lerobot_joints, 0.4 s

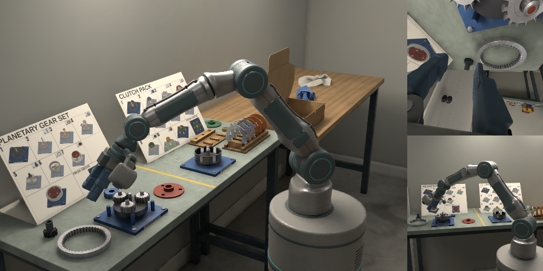R joints -47 31 82 10 29 -15, 533 569 110, 36 50 -79, -82 57 0, 54. Torso joints 19. Base. Camera -450 1593 838, 46 -81 -36, -87 -49 -2
{"j1.pos": -47.0, "j2.pos": 31.3, "j3.pos": 82.3, "j4.pos": 10.1, "j5.pos": 28.8, "j6.pos": -15.2, "grip.pos": 60, "t1.pos": 18.7, "forward.pos": 0.0, "left.pos": 0.0, "turn_left.pos": 0.0}

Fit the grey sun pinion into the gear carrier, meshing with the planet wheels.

{"j1.pos": -48.2, "j2.pos": 48.3, "j3.pos": 54.4, "j4.pos": 3.1, "j5.pos": 38.6, "j6.pos": -5.2, "grip.pos": 60, "t1.pos": 18.7, "forward.pos": 0.0, "left.pos": -0.2, "turn_left.pos": 0.0}
